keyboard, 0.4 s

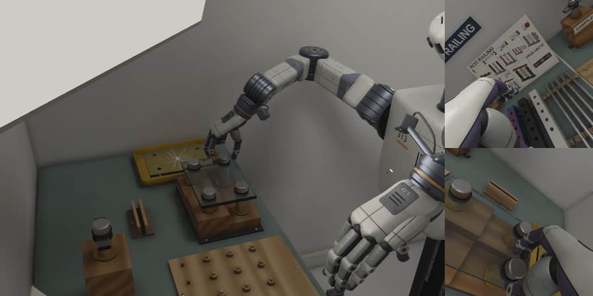R 8 673 1113, 0 100 0, -98 0 -21, 43, tips 15 18 124, 24 76 125, 7 76 125, -10 41 64, -22 40 58. L 209 460 470, 0 100 0, 96 0 30, 96, tips 15 12 123, 21 -106 124, 4 -106 125, -13 -107 122, -28 -104 102. Base. Camera 1596, 0 50 87, 100 0 0

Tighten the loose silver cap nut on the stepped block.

R> q38 ring 0 0 1 little 1 -1 2
